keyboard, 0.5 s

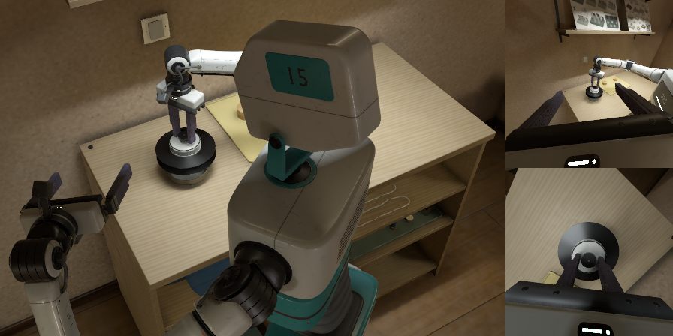R -201 1148 1275, -1 100 0, -84 -1 54, 43. L -304 798 772, 7 30 95, 98 -18 -1, 128. Base. Camera 2114, 0 71 70, 100 1 0

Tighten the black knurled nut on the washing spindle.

R> f1 i1 q60 x19
